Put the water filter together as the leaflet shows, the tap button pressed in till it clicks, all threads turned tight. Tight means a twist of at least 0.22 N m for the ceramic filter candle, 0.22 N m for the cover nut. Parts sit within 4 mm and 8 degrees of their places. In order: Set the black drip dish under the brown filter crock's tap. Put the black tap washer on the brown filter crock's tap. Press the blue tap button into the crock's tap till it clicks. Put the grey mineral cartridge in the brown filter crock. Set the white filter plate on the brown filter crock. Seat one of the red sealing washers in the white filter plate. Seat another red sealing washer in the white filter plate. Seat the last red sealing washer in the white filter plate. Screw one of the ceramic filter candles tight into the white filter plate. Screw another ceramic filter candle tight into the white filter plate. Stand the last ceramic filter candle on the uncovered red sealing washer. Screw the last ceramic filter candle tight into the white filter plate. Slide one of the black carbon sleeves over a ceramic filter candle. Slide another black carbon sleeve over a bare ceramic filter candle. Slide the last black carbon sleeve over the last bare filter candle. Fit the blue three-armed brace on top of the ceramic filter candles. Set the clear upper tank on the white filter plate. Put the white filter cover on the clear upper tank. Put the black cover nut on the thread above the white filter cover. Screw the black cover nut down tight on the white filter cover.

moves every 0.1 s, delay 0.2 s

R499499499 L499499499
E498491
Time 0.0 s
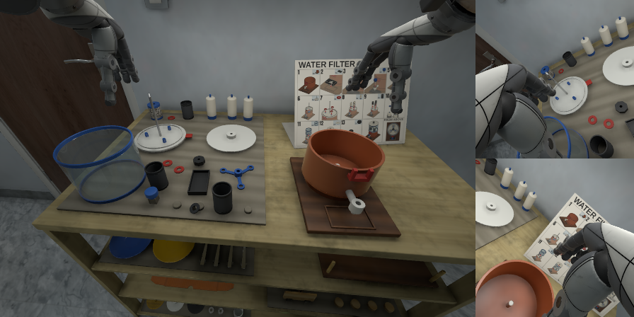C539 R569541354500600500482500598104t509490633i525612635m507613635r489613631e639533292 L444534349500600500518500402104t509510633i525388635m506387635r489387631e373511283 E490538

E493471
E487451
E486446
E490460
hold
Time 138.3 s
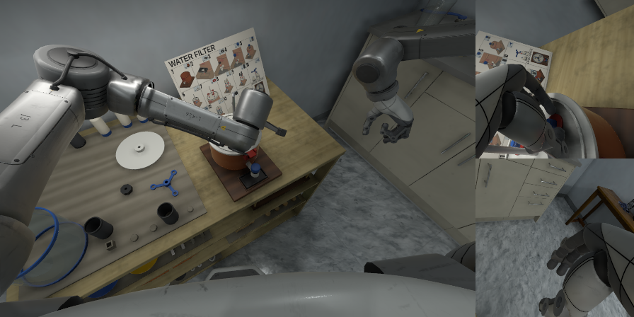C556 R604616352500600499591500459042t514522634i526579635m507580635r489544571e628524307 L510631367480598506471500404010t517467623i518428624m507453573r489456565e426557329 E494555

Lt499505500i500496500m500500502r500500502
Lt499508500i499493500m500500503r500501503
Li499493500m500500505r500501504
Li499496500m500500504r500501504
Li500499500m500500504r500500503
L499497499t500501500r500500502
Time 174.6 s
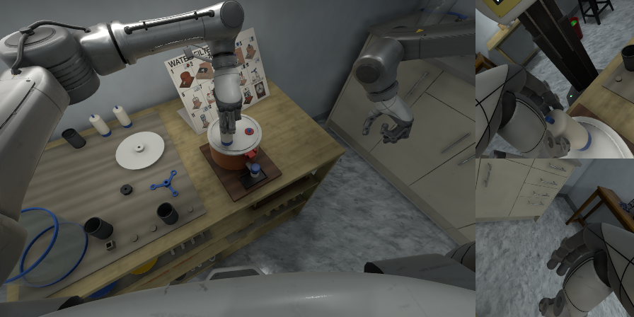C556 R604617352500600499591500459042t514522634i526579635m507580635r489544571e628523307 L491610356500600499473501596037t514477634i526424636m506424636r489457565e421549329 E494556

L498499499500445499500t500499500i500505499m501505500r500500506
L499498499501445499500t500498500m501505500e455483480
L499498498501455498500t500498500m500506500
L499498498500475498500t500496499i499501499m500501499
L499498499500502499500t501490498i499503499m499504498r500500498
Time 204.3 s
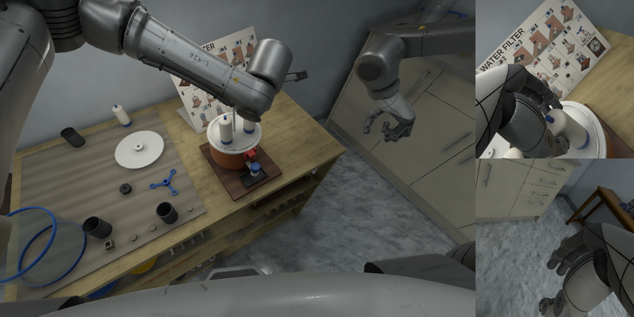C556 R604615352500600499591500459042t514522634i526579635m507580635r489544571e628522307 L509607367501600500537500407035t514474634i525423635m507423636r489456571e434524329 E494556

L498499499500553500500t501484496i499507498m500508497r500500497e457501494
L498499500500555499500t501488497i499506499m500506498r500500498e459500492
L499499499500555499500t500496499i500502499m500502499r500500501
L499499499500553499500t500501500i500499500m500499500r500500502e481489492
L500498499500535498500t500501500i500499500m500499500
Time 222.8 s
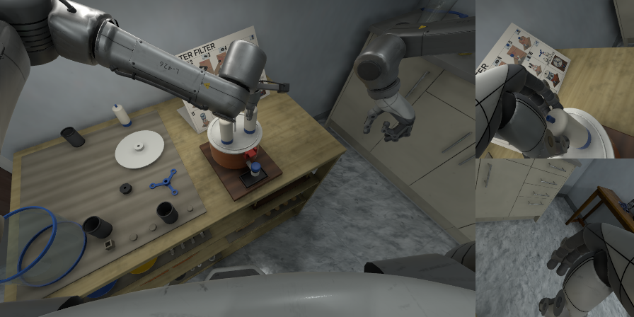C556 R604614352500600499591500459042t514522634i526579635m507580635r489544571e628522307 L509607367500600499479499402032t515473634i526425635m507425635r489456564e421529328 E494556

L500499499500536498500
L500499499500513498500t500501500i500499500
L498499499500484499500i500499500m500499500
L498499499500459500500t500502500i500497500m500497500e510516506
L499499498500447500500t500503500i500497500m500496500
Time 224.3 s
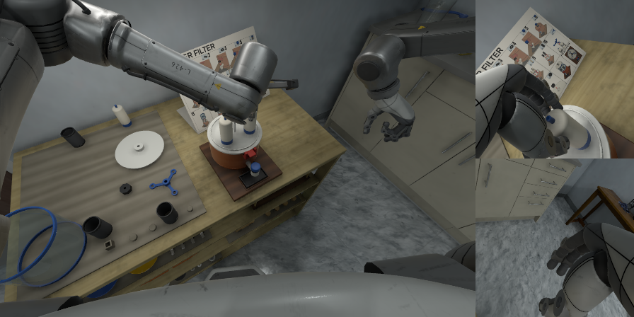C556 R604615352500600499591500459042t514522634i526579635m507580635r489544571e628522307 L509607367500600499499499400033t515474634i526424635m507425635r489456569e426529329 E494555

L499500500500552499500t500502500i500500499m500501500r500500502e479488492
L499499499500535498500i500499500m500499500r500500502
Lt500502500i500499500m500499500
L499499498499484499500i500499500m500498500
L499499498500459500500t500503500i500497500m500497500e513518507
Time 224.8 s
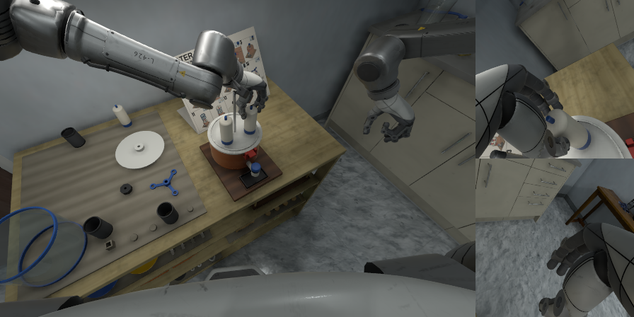C556 R604615352500600499591500459042t514522634i526579635m507580635r489544571e628523307 L509608367500600499426500433036t514476634i526423635m507424635r489456569e411525324 E494555

L499499499501447500500i500497500m500497500
L500498498501445500500t500498500i500500501m500501500r500500502e538508511
L500499498501445500500t501495500i500504500m500505500e547502510
L500499498501448501500
L500499498500465502500t500499500i500506500m500505500
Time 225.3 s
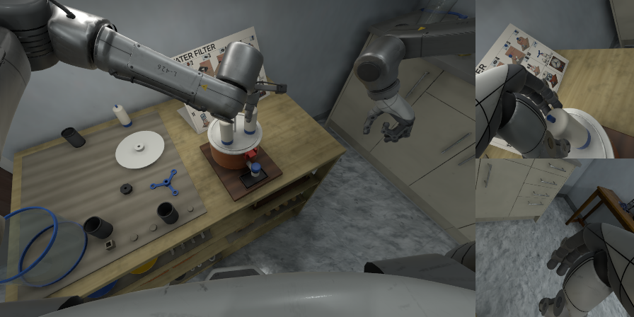C556 R604615352500600499591500459042t514522634i526579635m507580635r489544571e628523307 L509608367502600499497499400039t514477634i526421636m507422635r489456570e420531328 E494555

Lt500497500i499501500m500501500
L499499499501516501500t501490498i499503499m500504498r500500498e489496498
L498499499501541500500t501483496i499505498m500506497r500500497
L498499499500552500500t502482495i499507498m500507497r500500497e457499493
L498499499500555500500t501486497i499506499m500506498r500500498
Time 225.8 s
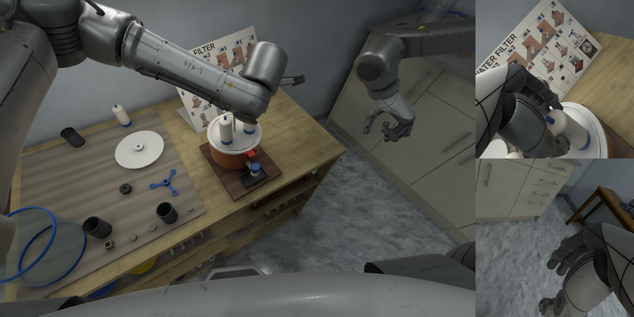C556 R604615352500600499591500459042t514522634i526579635m507580635r489544571e628522307 L509607367501600500519500402034t514475634i525425635m507425635r489456570e430530329 E494555

L499499499500555499500t500496500i500502500m500503500r500500501e464494490
L499499499500552499500t500502500i500500501m500501500r500500502
L499498499500536498500i500499500m500499500
L499498500500513498500t500502500
L499499499500484499500t500501500i500499499m500499500e502507502
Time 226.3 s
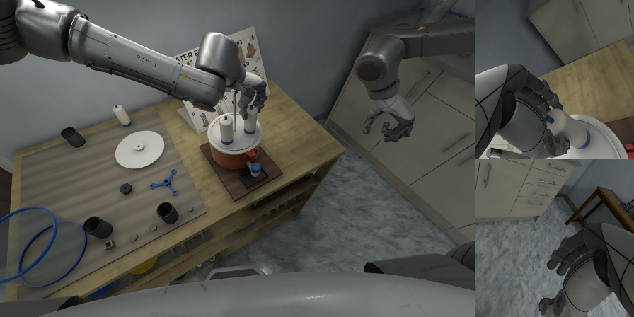C556 R604615352500600499591500459042t514522634i526579635m507580635r489544571e628523307 L509608367499600499429499429035t514475634i526423636m507424635r489456570e412527325 E494556

L499499498500459500500t500502500i500497500m500497500
L499499498500447500500t499503500i500496500m500496500
L500499498501445500500t500498500i500500501m500501500r500500501e538509511
L500499498501445500500t501495500i500504500m500505500
L500498498501448501500m500505500e549502508
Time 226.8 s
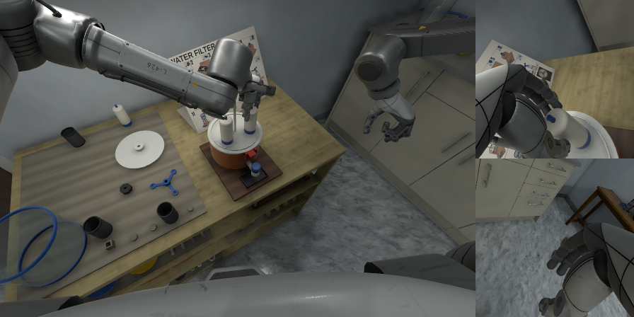C556 R604615352500600499591500459042t514522634i526579635m507580635r489544571e628522307 L509608367501600499477499403042t514478634i525420635m507420635r489456570e416530327 E494556

L500499498500465502500t501495500i500506500m500505500
L500499498500485502500t500497500i500501500m500502500
L498499498501495501500t501491498i499504499m500505498r500500498
L498499498t501484496i499506498m500508497r500500497
Lt501483496i499508498r500500497
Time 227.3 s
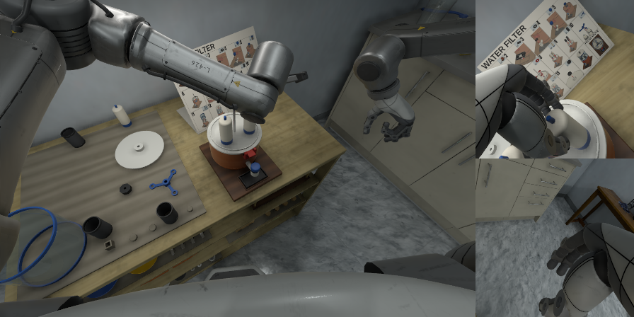C556 R604615352500600499591500459042t514522634i526579635m507580635r489544571e628523307 L509608367501600500539499408035t514475634i526424636m507424636r489456571e432532330 E494555

Lt501483496i499509498m500509497r500500497
L499499499500503500500t501483496r500500497
L499499500500521500500t501483496r500500497
L499499500500542500500t501483496r500499497e464497495
L498499499500552499500t501483495r500499497
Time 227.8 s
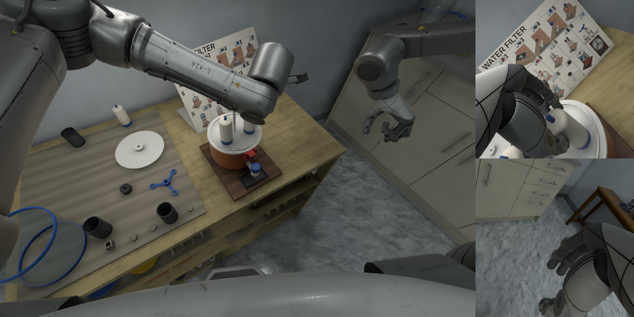C556 R604615352500600499591500459042t514522634i526579635m507580635r489544571e628523307 L509608367501600500534500406032t515473634i526424635m507425635r489456566e433532330 E494555

L499499499500555499500t501486497i499507499m500507498r500500498e458499491
L499499499500555499500t500495499i500503499m500503499r500501500
L500499499500552499500t500501500i499500500m500499500r500501502e478485491
L500499499500535499500i500499500
Lt500501500i500499500m500499500
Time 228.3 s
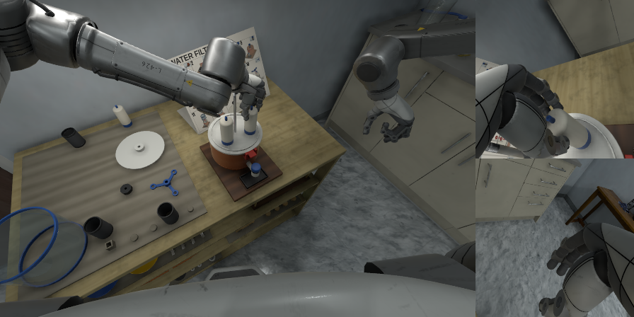C556 R604615352500600499591499459042t514522634i526579635m507580635r489544571e628523307 L509609367499600499441499419033t515474634i526424635m507425635r489456563e413530326 E494555

L499499499500484499500i500499500m500499500
L498499499500459499500t500502500i500497500m500497500
L498499498500447499500t499504500i500496500m500496500r500500502e523516509
L500499498500445500500t500498500i500501500m500502500r500500507
L501498498501445501500t501494500i500505500m500505500e549504511
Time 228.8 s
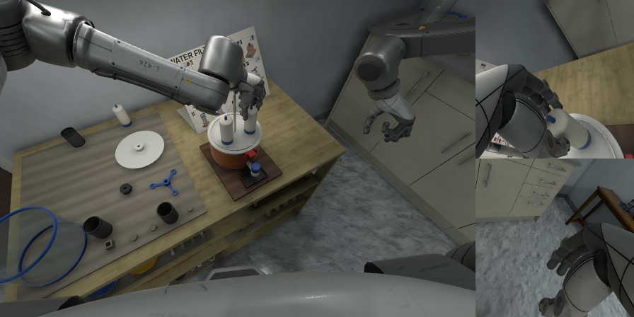C556 R604615352500600499591500459042t514522634i526579635m507580635r489544571e629522307 L509608367501600499457499410039t514477634i526422635m507422635r489456565e412529325 E494555

L500499498501447502500t501494500i500505500r500500504
L500499497501465502500t500499500i500505500m500505500
Lt500494499i499502500m500502499
L498499499500516501500t501488497i499505499m500506498r500500497e489495498
L498499499500541500500t502481495i499507498m500508497
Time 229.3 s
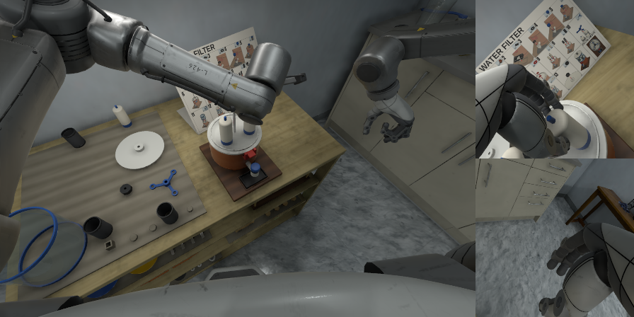C556 R604616352500600499591500459042t514522634i526579635m507580635r489544571e627523307 L509608367501600500537500407035t514476635i526424636m507425636r489456571e431533330 E494555

L498499499500552500500t502482495r500500497e456497492
L499499499500554499500t501485497m500507498r500500498
L499499500500555499500t500495499i499503499m500503499r500500501e465494490
L499499499500553499500t500501500i499500500m499500500
L500499499500535499500t500501500i500499500m500499500
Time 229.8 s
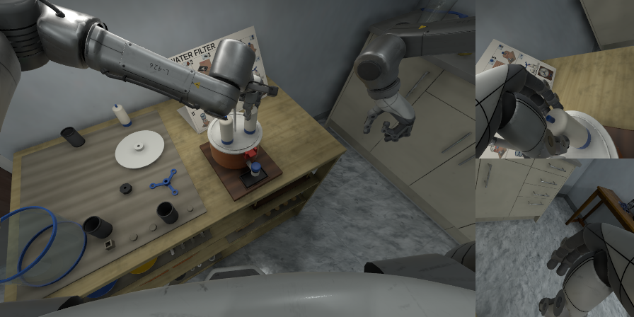C556 R604614352500600499591500459042t514522634i526579635m507580635r489544571e628522307 L509608367500600499459499409032t515473634i526424635m507425635r489456568e417530327 E494556

Lt500502500m500499500
L498499499500484499500i500499500
L498499499500459499500t500502500i500497500m500497500e509516506
L499499499500447499500t499504500i500495500m500496500
L500499498501445500500t500498500i500501500m500501500r500500502e538508511
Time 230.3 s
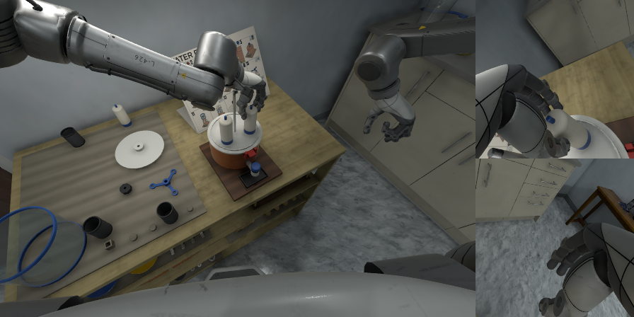C556 R604615352500600499591500459042t514522634i526579635m507580635r489544571e628522307 L509608367500600499440499420037t514476634i526423635m506423635r489456569e411528325 E494556

L500499498501445501500t501494500i500504500m500505500
L500499498501448501500t501494500e549502508
L500499497501465502500t500499500i500505500m500505500
Lt500499500i500502500m500501500
L499499499500516501500t501493499i499503500m500504499r500500499
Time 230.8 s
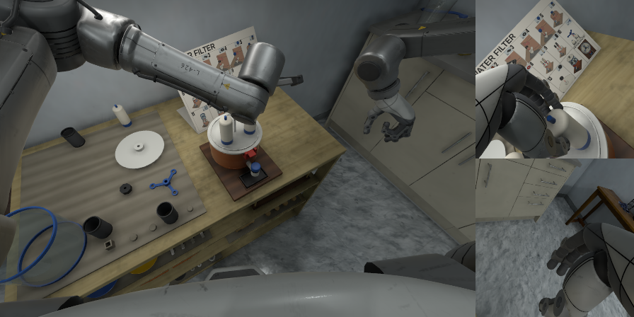C556 R604615352500600499591500459042t514522634i526579635m507580635r489544571e628522307 L509608367502600500532499405035t514475634i526424635m506425636r489456571e428532330 E494556

L499499499500541500500t501485497i499505499m500506498r500500497
L498499499500552500500t502481495i499508498m500509497e458500493
L499499499500555500500t501485496i499506498m500507497
L499499499500555499500t500495499i500502499m500502499r500500501e466494490
L499499499500552498500t500502500i500500501m500499500r500500502
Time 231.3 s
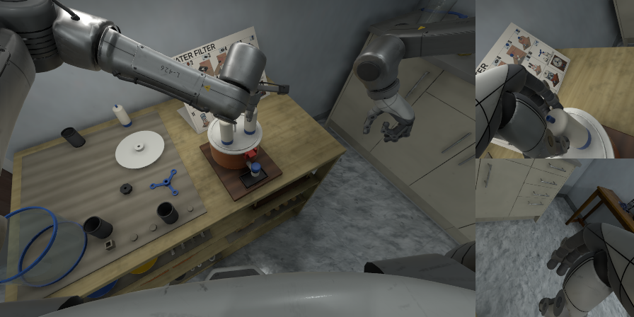C556 R604615352500600499591500459042t514522634i526579635m507580635r489544571e628523307 L509609367500600499478499402032t515474634i526424636m506426636r489456568e421532328 E494556

L500498499500534498500i500499500
L500498500500513499500t500502500i500499500m500499500
Lt500502500m500499500
Lt499503500i500497500m500497500
L498499499t499505500i500495500m500494500
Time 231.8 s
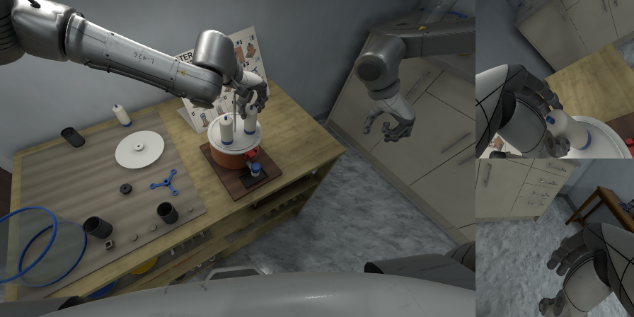C556 R604615352500600499591500459042t514522634i526579635m507580635r489544571e628523307 L509608368500600499426499433037t514477634i526423635m506424636r489456570e411527325 E494556

Lt499503500i500496500r500500501
L499499498500497499500t500501500i500498500m500497500
L499499498500481500500t500499500e504509503
L499499499500464500500
L500499499500456500500e521511508
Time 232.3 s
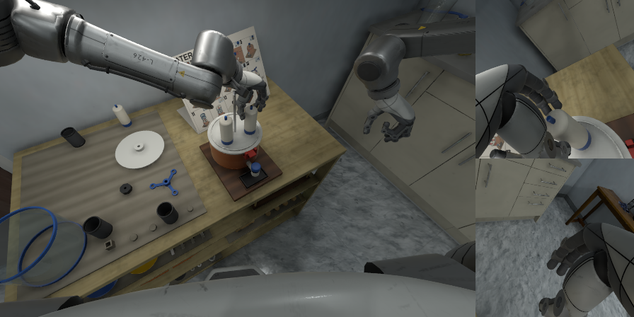C556 R604615352500600499591500459042t514522634i526579635m507580635r489544571e628523307 L509608368500600499430500429046t513481634i526418635m506418636r489456571e410527324 E494556

L500500499501455500500
L501499499501455501500
L500499499500457501500t500498500i500502500m501502500e540502508
L500498498501473501500t501495500i500505500m501506500
L499499498501490501500t501492500i500509500m500509500
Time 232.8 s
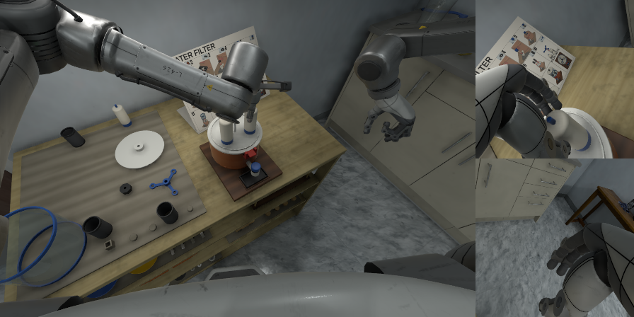C556 R604615352500600499591500459042t514522634i526579635m507580635r489544571e628522307 L509608368502600499504499400045t514480634i526418635m506418636r489456571e421533328 E494556

Lt502490500i500510500m500507500
L498499499500503501500t500501500i500505500m500506500
L499499499500515501500t500495499m500503499
L499500499500527500500t501484496i499507498m500507497r500500498
L499499498500533500500t503473492i498511496m499511495r500500497e473499495
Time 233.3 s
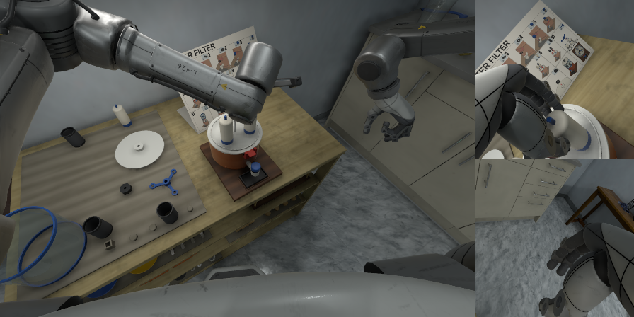C556 R604615352500600499591500459042t514522634i526579635m507580635r489544571e628522307 L509608368501600500515500401035t514477635i526426636m507426636r489456571e427532329 E494556

L499499498500534499500t503471491i498512496m499512495r500500497
L499499499500534499500t503472492i498514496m499513495r500500497
L499498499500534499500t502473492r500500497e481495494
L499499499500534499500t502473492r500500497
L498499499500532499500t502473492r500500497
